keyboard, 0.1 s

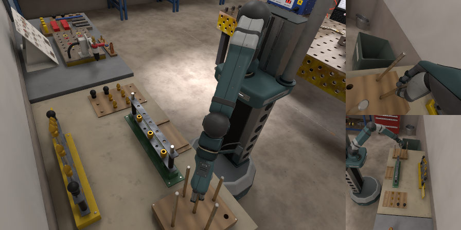R 118 659 333, 0 100 0, -40 0 -92, 3, tips 15 35 124, 24 52 125, 6 55 125. Base. Camera 837, 4 69 72, 100 -5 0

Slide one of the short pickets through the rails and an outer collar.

> r8 x3
